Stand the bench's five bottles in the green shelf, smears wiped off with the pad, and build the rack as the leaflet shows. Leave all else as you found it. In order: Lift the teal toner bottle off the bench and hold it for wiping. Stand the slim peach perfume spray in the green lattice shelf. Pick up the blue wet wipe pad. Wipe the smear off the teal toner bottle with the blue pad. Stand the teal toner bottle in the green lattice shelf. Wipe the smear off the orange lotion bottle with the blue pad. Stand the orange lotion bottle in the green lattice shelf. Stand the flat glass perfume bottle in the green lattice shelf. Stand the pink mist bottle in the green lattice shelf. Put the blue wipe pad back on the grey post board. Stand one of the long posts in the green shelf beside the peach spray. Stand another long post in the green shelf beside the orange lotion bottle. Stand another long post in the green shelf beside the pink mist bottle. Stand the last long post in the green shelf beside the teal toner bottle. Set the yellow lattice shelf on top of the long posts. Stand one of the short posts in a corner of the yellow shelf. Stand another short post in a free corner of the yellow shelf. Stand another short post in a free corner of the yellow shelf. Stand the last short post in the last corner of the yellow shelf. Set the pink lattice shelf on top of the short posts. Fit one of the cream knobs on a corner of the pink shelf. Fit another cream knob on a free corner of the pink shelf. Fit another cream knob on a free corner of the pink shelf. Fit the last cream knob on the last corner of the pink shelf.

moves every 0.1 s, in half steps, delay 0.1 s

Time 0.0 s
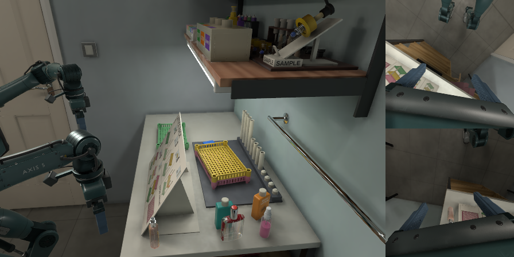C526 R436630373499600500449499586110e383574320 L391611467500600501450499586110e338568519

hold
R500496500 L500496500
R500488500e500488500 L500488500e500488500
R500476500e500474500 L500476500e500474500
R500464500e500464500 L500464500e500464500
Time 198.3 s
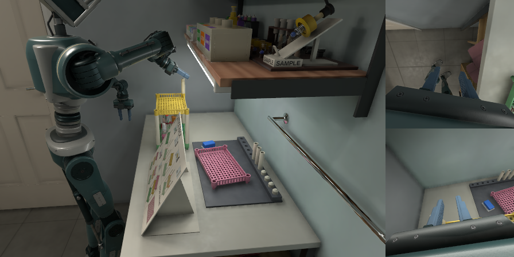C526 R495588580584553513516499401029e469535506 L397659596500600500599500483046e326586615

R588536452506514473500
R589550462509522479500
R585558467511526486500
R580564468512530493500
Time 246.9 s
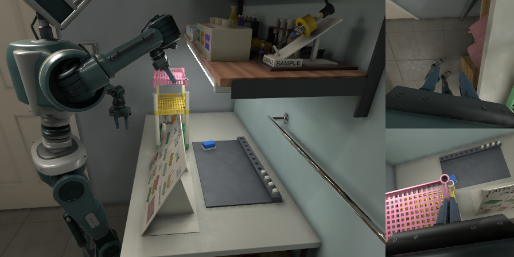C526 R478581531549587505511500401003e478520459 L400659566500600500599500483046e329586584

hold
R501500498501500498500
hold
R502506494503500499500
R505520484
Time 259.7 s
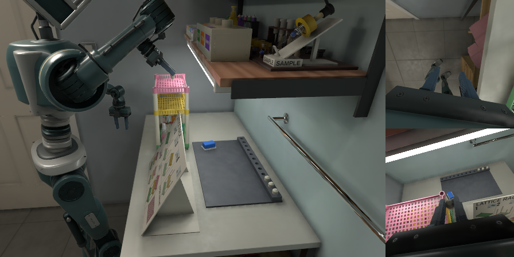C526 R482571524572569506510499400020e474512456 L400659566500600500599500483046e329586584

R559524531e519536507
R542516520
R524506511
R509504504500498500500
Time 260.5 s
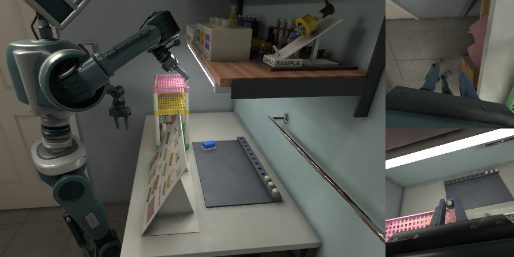C526 R494576530572569507511499401020e477518457 L400659566500600500599500483046e329586584

R500524500
R500520500
R498520499
R498520499
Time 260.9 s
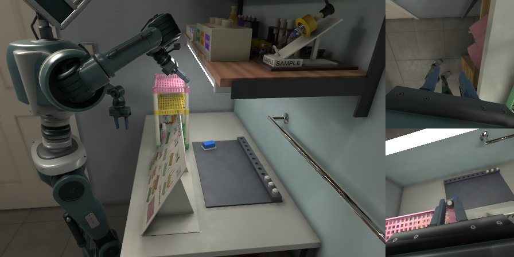C526 R494580530572569507511499401020e478520458 L400659566500600500599500483046e329586584

R500522500
R500528500
R500530500
R500528500
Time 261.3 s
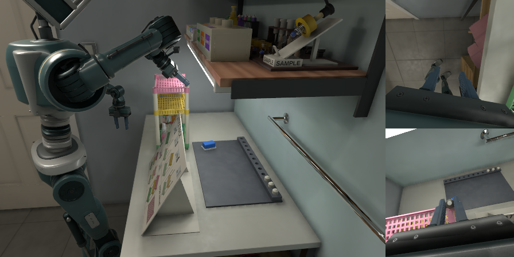C526 R494584530573568508511500401020e478522459 L400659566500600500599500483046e329586584

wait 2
R500524500
hold
R500522500
R500514500
R500504500
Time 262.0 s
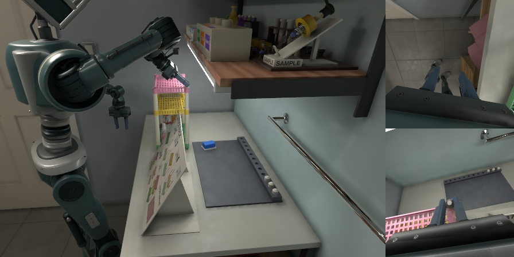C526 R494584530574567508511500401020e478522459 L400659566500600500599500483046e329586584

R500502500
R500502500498500503515
hold
hold
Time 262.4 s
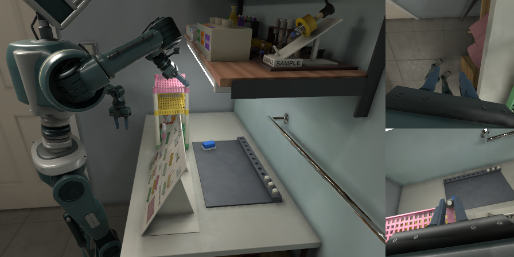C526 R494584530572569507511499401021e478522459 L400659566500600500599500483046e329586584

hold
hold
hold
R496484500
R491464499
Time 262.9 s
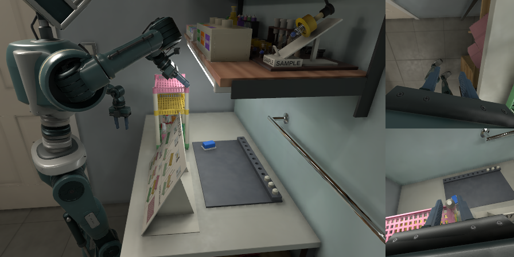C526 R494584530572569507511499401035e478522459 L400659566500600500599500483046e329586584

R487442499
R487434491501500498496e488462482
R499458454501502491500e500464460
R511494412502504482500e514476438
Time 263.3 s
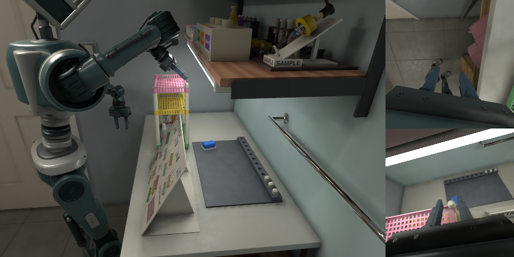C526 R491572529573568507511499401031e477515454 L400659566500600499599500483046e329586584

R520514392503504481500
R520516392503504481500
R519520393502502482500
R518526395500498486500
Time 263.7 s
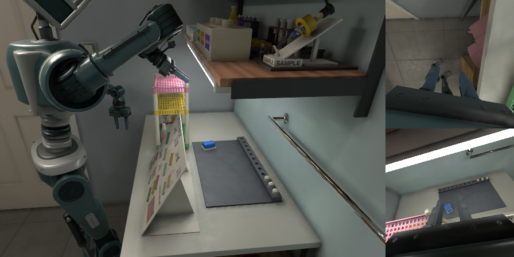C526 R495574509581558507509500400031e480513442 L400659566500600500599500483046e329586584

R520536399498492489500
R525548406497488493500
R534562425496482502500e523558391
R547574442493476510500e521592371
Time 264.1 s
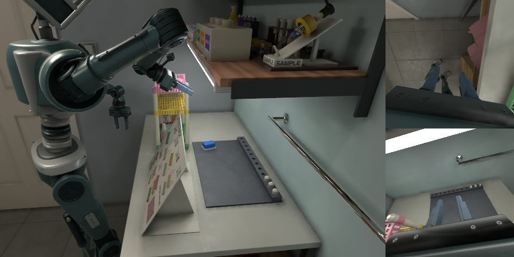C526 R499581487585551512514499401031e485517423 L400659566500600499599500483046e329586584

R560578455493476515500e509606368
R572576463495480516500e492600383
R578572467497484512500e482588403
R582568469498486511500e478572431
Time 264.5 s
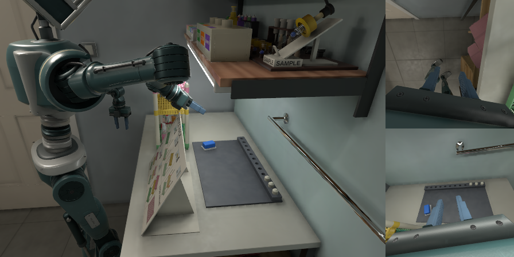C526 R511597477577560523530497405031e487537397 L400659566500600500599500483046e329586584

R583566471498488511500e482546455
R587564473499492509500
R587562473
R587562473e503524502
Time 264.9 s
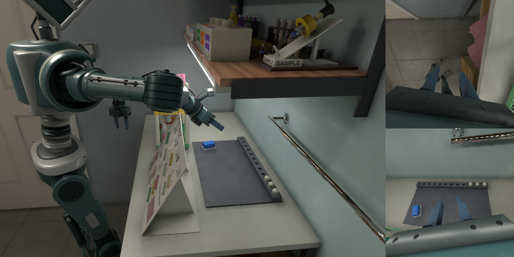C526 R529612471570566528539498408031e483548386 L400659566500600500599500483046e329586585

R587564473500502500500e510528514
R587564473501506498500
R584566473502512497500
R582568472502516497500
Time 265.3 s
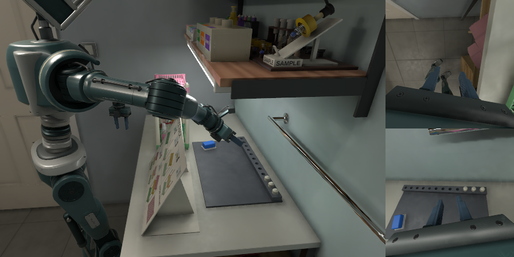C526 R548625465570566527537498407031e485553389 L400659566500600500599500483046e329586585

R580572476504522498500
R578574479504526498500
R571566489502524504500
R564550496501522510500
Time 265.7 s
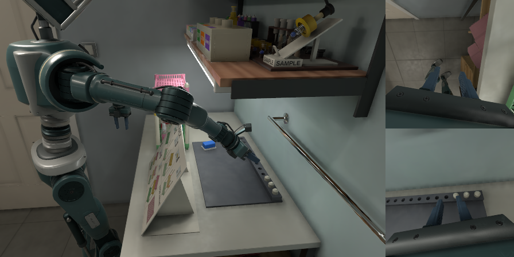C526 R567644459575565516521499402031e490564404 L400659566500600500599500483046e329586585

R548530503501516510500
R530520505502510508500
R514510504
R505502503
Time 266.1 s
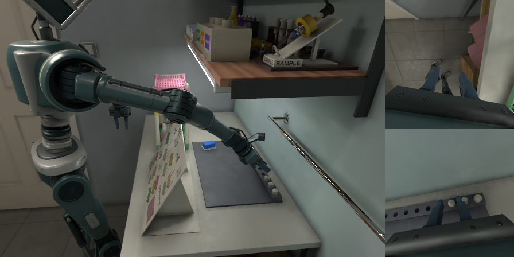C526 R576650458571569509512500401031e491567413 L400659566500600500599500483046e329586585

hold
hold
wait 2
R501498503
hold
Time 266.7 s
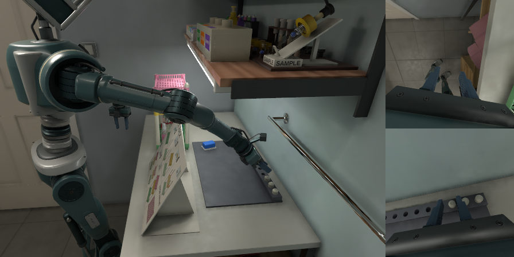C526 R576650459571570509512501401031e492567414 L400659566500600500599500483046e329586584

hold
R500500500
hold
R500504500
R504518500
R507532500
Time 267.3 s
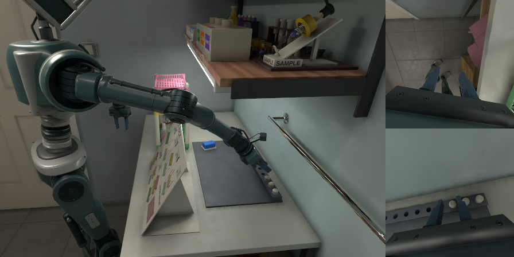C526 R576651459571570509512501401031e491568415 L400659566500600500599500483046e329586584

R509540501499500502500
R509540501
R508534503
R506528502
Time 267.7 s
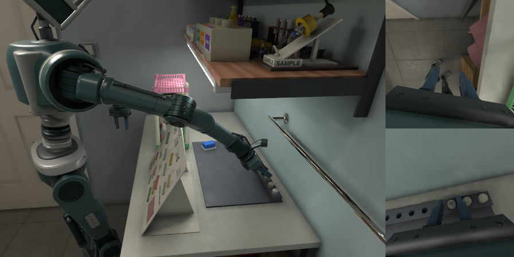C526 R578659459571570509512501401031e490575422 L400659566500600500599500483046e329586585

R504518500
R503510499
hold
hold
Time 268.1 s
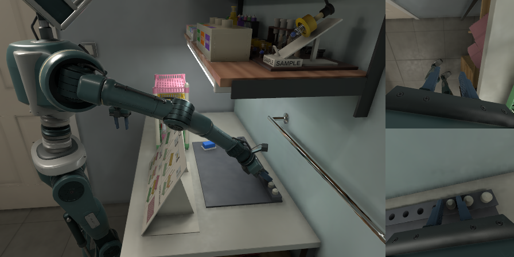C526 R579663460571570509512501401031e490578424 L400659566500600500599500483046e329586584

hold
R500500500500502500469
hold
R500500500500500500500
hold
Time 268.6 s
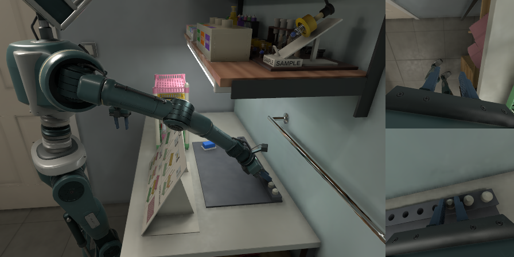C526 R579663460571570508511501401021e489578424 L400659566500600500599500483046e329586584

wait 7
R499500497
hold
R500500500
hold
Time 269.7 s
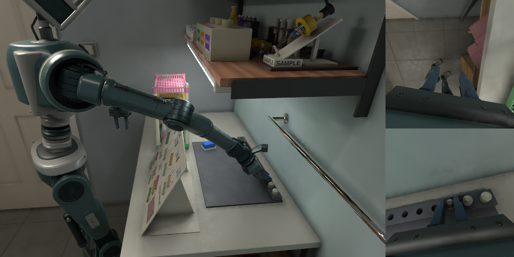C526 R579663459571570508511501401020e490577424 L400659566500600500599500483046e329586584

hold
R500494500
R500484500
R500468500
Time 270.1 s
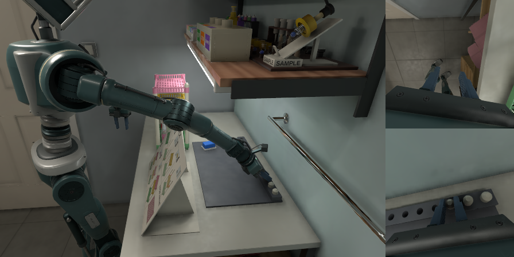C526 R579662459571570508511501401020e490577424 L400659566500600500599500483046e329586584

R494458501500498500500
R471454512500490493500
R445452526500482486500
R435440539501474484500e497458431
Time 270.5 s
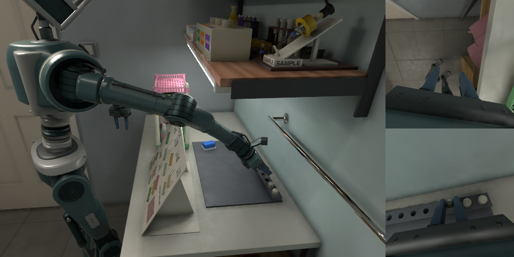C526 R577654460572569510514500401020e491570416 L400659566500600500599500483046e329586584

R434426548500468488500
R431422551497464493500
R431422551497462498500
R429428552496462500500
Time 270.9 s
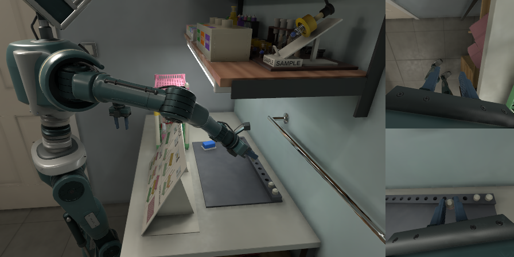C526 R560637471573562529538497408020e489558400 L400659566500600500599500483046e329586584

R421434552496462502500
R414440552495464504500e487472465
R411444550497466505500
R407450547497468505500
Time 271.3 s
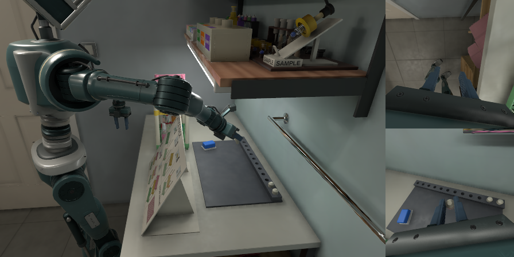C526 R545624480564563543559495420020e487552394 L400659566500600500599500483046e329586584

R405452548497470505500
R404454545497472505500
R404456542498474506500
R402454541498476506500
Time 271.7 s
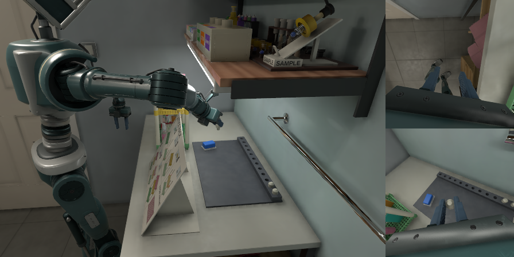C526 R525613490551566555576495435020e486547391 L400659566500600500599500483046e329586584

R404452538498480506500
R403446535500482504500e501468510
R407442530500486504500
R412436526500490504500
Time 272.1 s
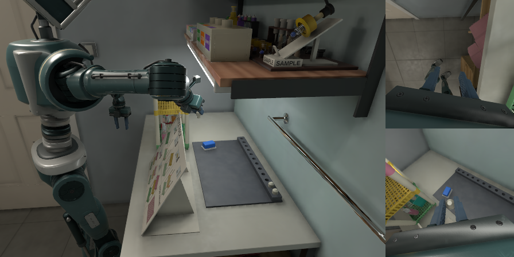C526 R504603497540569561585498447020e485542392 L400659566500600500599500483046e329586584

R418428523498494506500
R423424524500500504500
R426422526501508503500
R427430536499516502500e502430578
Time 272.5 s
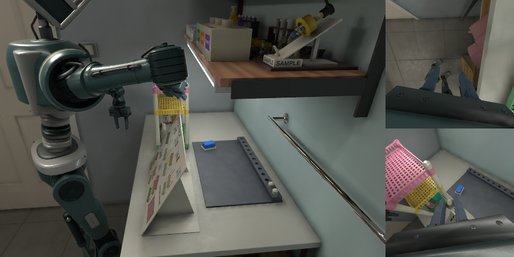C526 R486588502535570562587500451020e486533397 L400659566500600500599500483046e329586584

R426440548499524502500e496418609
R428458560500530500500e487420642
R428476570500534500500e473432663
R436494573501534498500
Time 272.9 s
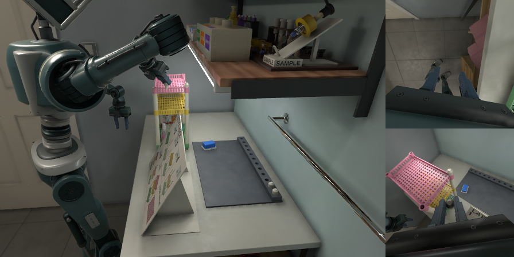C526 R470575511544571555578500437020e485517419 L400659566500600500599500483046e329586584

R445506567501530498500
R460510551501522498500
R473508535501514498500
R484506518500508500500
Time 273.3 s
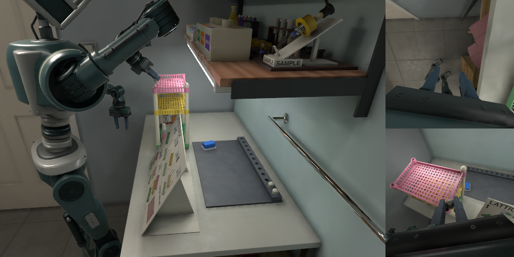C526 R459575525556570544562499422020e476510449 L400659566500600500599500483046e329586584

hold
hold
hold
hold
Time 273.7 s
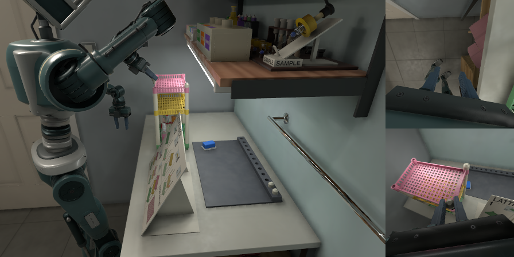C526 R456576527558570542559499420020e474510454 L400659566500600500599500483046e329586584

R502512501
R502524501
R500524500
R500520500
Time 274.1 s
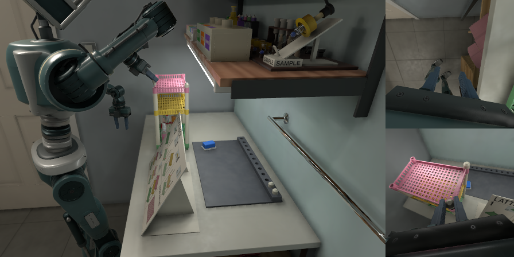C526 R457578527558570542559499420020e475512454 L400659566500600500599500483046e329586584

R500518500
R500520500
R500524500
R500528500
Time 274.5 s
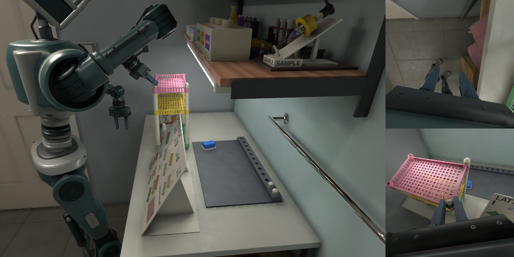C526 R457582527558570542560499420020e475513456 L400659566500600500599500483046e329586584

R502528501
R502526501
hold
R503526499
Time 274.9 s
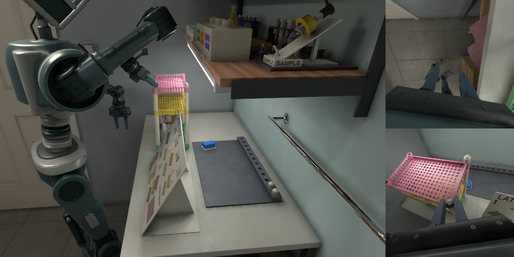C526 R456584527559568543559499420020e475515458 L400659565500600500599500483046e329586584

hold
hold
R502514501
R502504501
R502502501
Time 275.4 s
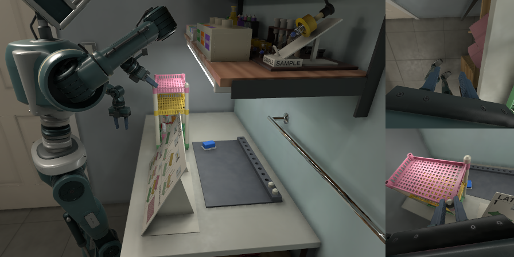C526 R456584527559569543560499420020e475515457 L400659566500600500599500483046e329586584

R503502499499500502515
hold
hold
hold
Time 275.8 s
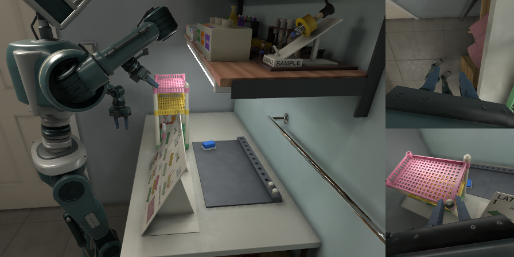C526 R457584527558570542560499420032e475515457 L400659566500600500599500483046e329586584

hold
hold
R497484498e492484495
R493464496
R488442492
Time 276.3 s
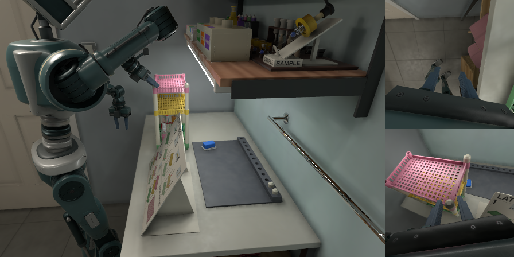C526 R456582527558570542559499420035e474512455 L400659566500600500599500483046e329586584

R493434486498502499496
R532462468499508490500
R573500450503516481500
R592524435504516479500
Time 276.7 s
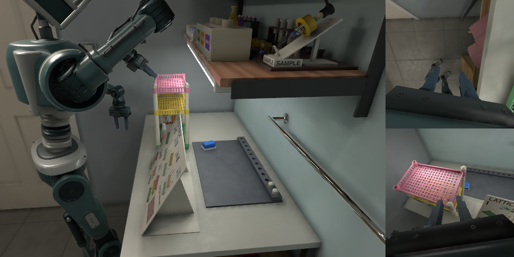C526 R458572523561568541558497418031e474508450 L400659566500600500599500483046e329586584

R588530431504512483500
R577536428502506489500e532520428
R573540428e531524415
R573544428498498499500
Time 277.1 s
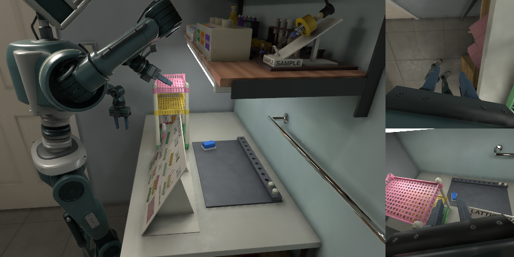C526 R476578509572559537550493413031e480511438 L400659566500600499599500483046e329586584

R571550431498494503500
R569556437497490508500e526576374
R572558444498490511500e520604365
R579558451498492511500e505610375
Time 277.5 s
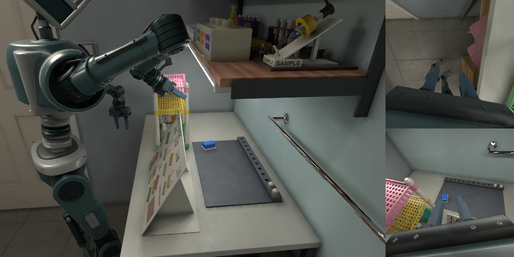C526 R491588495569561539554494416031e486522414 L400659566500600499599500483046e329586584

R583558456499494509500e489594400
R587560461497496508500e483566423
R587558465498498506500e484546447
R587558465500502504500e488538466
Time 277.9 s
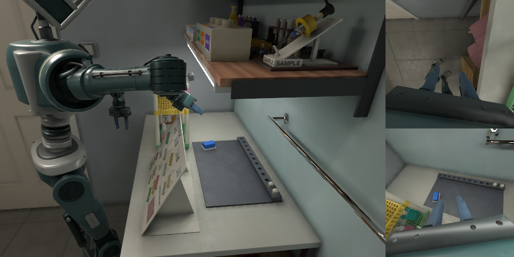C526 R511602485562567542558497419031e485544390 L400659566500600500599500483046e329586584

R588558464500506504500
R588556464501510503500
R585558460502514501500
R583558453501516498500
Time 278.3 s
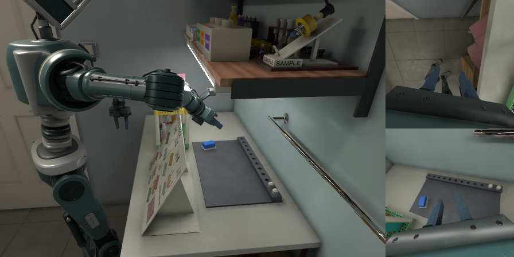C526 R528613479561568539555499417031e484548387 L400659566500600500599500483046e329586584

R581556448501518498500
R579556444501522498500
R578556441501524498500
R576556442501524498500
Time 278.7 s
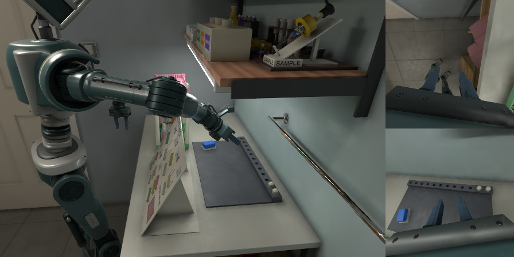C526 R545626468567568531543499410031e485553389 L400659566500600500599500483046e329586584

R577558443501526498500
R578560446500526500500
R579558451501524503500e520528554
R573554461500522504500e517524559
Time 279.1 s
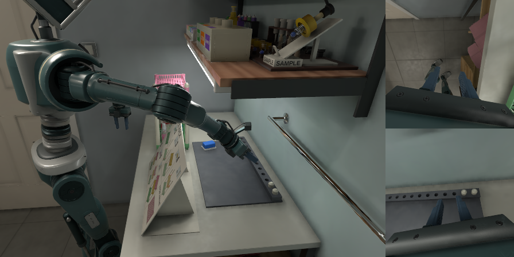C526 R562639456571567519526500403031e487559395 L400659566500600500599500483046e329586584

R562546474500518504500e514530559
R544534483501512503500
R528520490500508500500
R513508494500504500500e501512513
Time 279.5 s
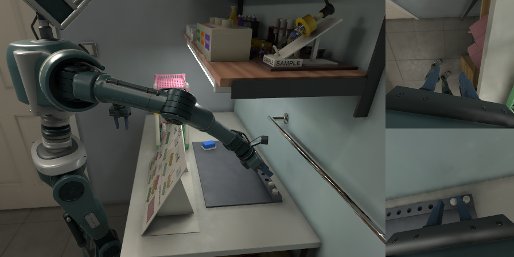C526 R576649450571570510513501401031e490565406 L400659566500600500599500483046e329586584

Re501506503
hold
hold
R503518502
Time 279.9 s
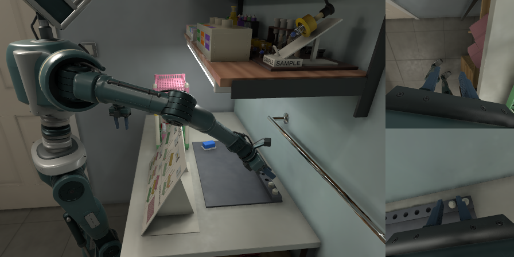C526 R578650449571570508511501401031e491566408 L400659566500600500599500483046e329586584

R508536503499500502500
R508544503
R509538501
R507532500
